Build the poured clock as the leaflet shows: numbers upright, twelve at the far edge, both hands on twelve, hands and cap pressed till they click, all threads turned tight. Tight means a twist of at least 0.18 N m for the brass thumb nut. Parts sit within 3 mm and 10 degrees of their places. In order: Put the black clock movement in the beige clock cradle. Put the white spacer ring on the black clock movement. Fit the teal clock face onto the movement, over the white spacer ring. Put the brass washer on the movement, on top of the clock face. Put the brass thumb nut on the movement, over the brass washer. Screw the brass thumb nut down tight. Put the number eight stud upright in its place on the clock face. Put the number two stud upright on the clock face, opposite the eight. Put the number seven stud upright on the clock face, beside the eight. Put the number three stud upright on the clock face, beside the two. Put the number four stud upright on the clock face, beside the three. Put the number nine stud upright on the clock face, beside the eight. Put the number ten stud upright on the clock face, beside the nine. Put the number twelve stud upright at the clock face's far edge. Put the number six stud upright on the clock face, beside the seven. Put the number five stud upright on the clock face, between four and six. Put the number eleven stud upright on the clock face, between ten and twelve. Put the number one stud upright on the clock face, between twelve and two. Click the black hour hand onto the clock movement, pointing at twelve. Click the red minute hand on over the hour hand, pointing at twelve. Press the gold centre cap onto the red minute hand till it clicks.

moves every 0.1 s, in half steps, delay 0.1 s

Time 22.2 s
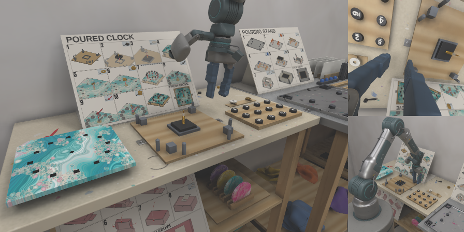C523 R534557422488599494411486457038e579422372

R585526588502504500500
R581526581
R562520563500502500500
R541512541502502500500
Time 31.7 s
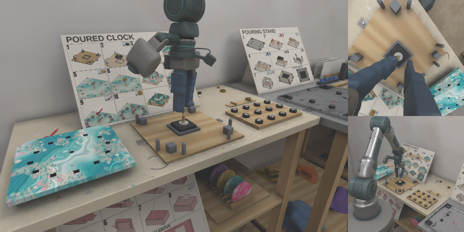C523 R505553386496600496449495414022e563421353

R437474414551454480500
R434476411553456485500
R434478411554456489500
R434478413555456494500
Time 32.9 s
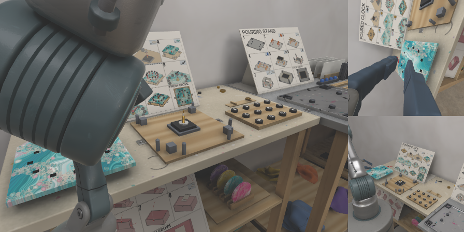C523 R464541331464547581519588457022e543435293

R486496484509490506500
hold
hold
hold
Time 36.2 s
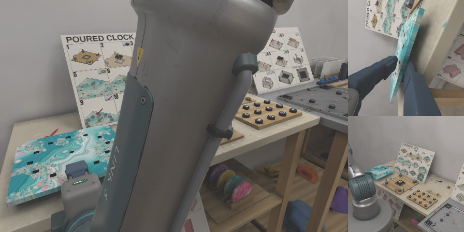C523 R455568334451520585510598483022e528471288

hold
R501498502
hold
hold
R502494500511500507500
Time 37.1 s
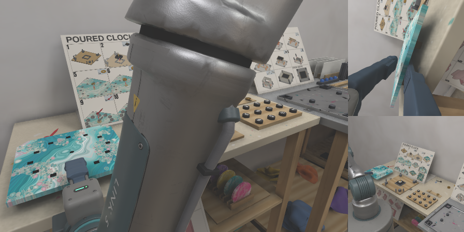C523 R455567335451505587502600496022e526477289

hold
hold
R502494500500500500478
hold
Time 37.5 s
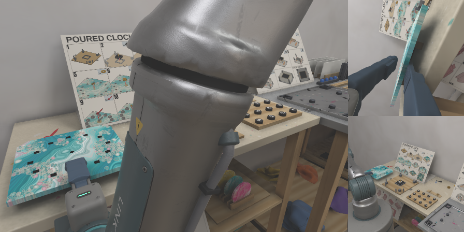C523 R455567335450500586500600500022e526481289

R502496500
hold
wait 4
R500496500
hold
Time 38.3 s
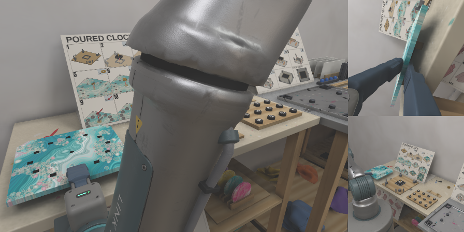C523 R455567335450500587500600500009e526480289

hold
hold
R502490500
R502482500
R504472501
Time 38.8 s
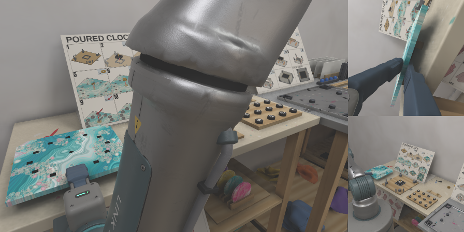C523 R454566335450501587500600500009e526480289

R508466502
R518460509
R538462522
R566466540503502503500
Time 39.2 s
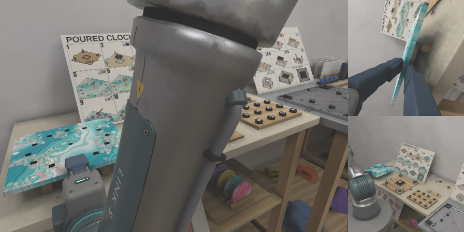C523 R456561336450501586501600499009e527474289

R591468554
R603470564
R607470565
R609472565
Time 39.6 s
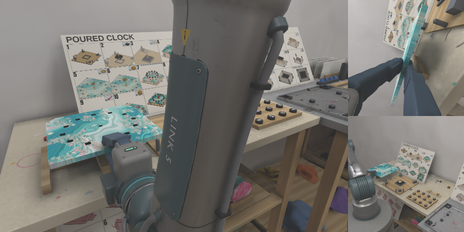C523 R473554346449500586500600500009e528463295

R610474563
R609478565502502500500
R609486565
R608496563
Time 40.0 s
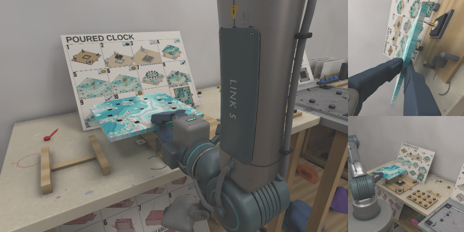C523 R495550360449501586501600499009e530455304

R603508557
R581510546
R556508531
R529502516
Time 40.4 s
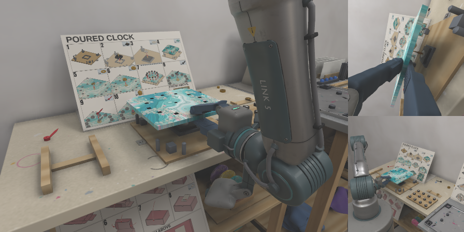C523 R515551372449501586501600500009e528459317

hold
hold
hold
hold
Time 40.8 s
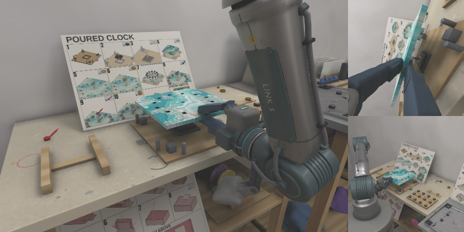C523 R518552374450500587501600500009e527461320

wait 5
R504500501
R504502501503500503500
R504508501
R504514501
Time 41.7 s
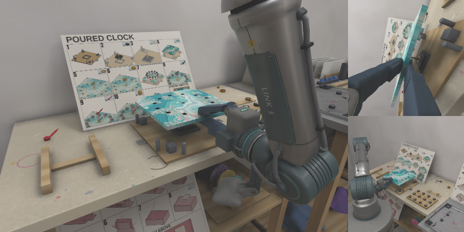C523 R519553375450500587500600500009e527462320

R502520500
R502524500
R502524500
R504524501
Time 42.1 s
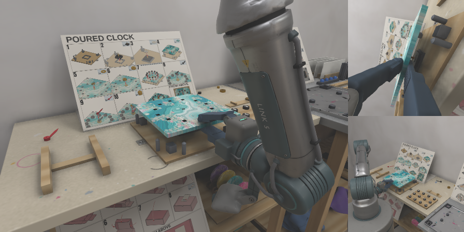C523 R519558375450499587500600501009e525467320

R502520500
R502516500
R502514500
R504514501
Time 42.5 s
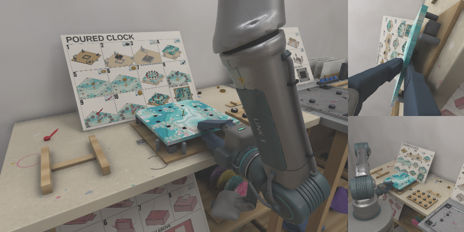C523 R518563375450499587500600501009e524473320

R504510499
R502504499
R502500500
hold
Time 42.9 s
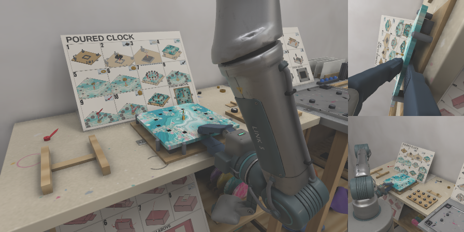C523 R519565375450499587500600500009e523476320

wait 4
R502498499
hold
hold
hold
R502500500502500500511
hold
hold
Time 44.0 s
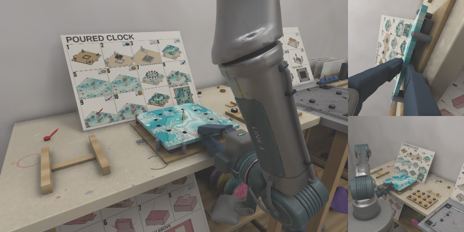C523 R518566375450499587500600501013e523476320

hold
R504498499
hold
hold
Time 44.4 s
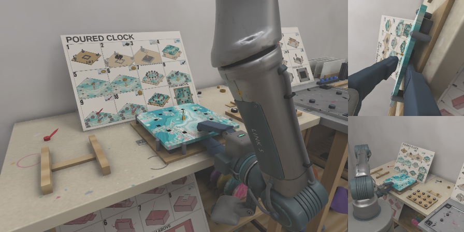C523 R519566375450499587499600501020e523477320

R502498500
hold
R505498495
R510498486
R520498470
R528496454
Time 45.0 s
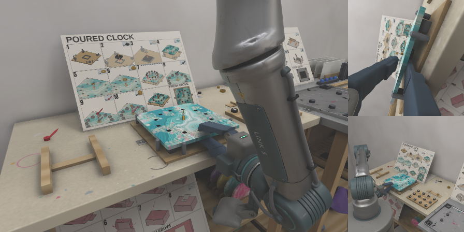C523 R520566373450499587500600501020e523477318

R536484456496506499511
R542466472490518498500
R554454508479540495500
R569452547465568493500
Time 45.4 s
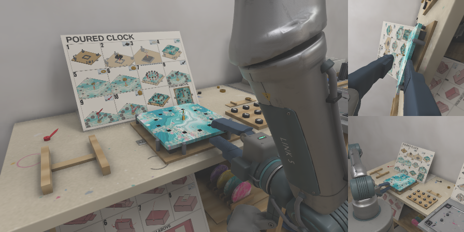C523 R528562365457504590501600496031e524473305

R579456572453586496500
R582460581448592503500
R573466587444586510500
R556474597442574516500
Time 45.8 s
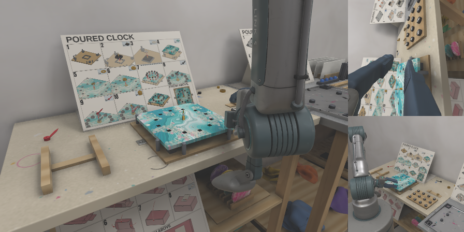C523 R543553380514536592491593465031e537440317

R539484607445558523500
R525496614446542527500
R518500616446534532500
R517502618450530535500
